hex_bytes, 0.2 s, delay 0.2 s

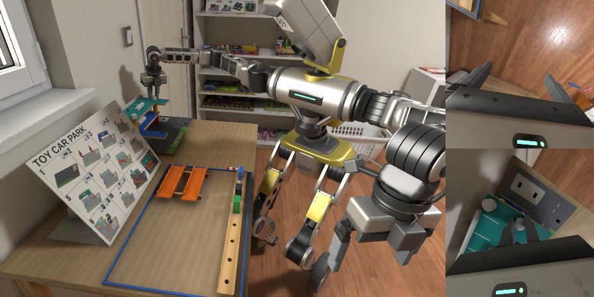R -327 445 1222, -15 97 17, 80 2 60, 21. L 247 374 277, -1 100 0, 99 1 11, 110. Base. Camera 613, 1 51 86, 100 -2 0

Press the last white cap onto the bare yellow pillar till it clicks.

80E7FF7A681480C805AC5800800800800800800000800800800
